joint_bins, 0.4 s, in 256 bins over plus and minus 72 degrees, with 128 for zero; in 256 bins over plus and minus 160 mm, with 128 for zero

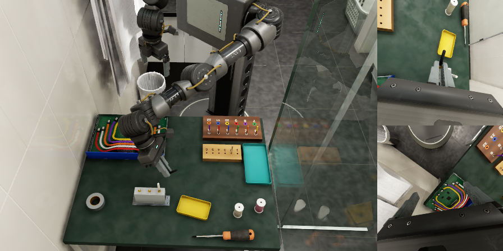R joints 142 -8 -129 101 -34 43 -158, 456 11 236, 0 0 -100, 0 100 0, 110. L joints 79 -3 -42 15 40 -104 -92, 727 322 126, -7 54 -84, 88 43 21, 8. Torso joints 656. Camera 1111 763 1077, -47 -42 -77, -66 75 0

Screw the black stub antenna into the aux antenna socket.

128 128 128 128 128 128 128 255 118 127 89 140 130 141 96 0 129
